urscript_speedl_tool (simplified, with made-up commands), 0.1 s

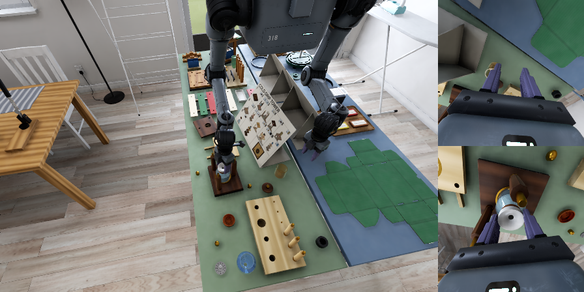R -8 848 546, -8 100 -6, 57 0 -82, 51. L 398 780 563, 0 100 0, 55 0 -83, 42. Base. Camera 974, -3 78 62, 100 3 0

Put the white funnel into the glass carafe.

right: speedl(in_tool([0.000, 0.000, 0.000, 0.00, 0.00, 0.00]), a=5)
right: rq_move(82)
left: speedl(in_tool([0.000, 0.000, 0.000, 0.00, 0.00, 0.00]), a=5)
left: rq_move(140)
set_base([0.000, 0.000, 0.00])
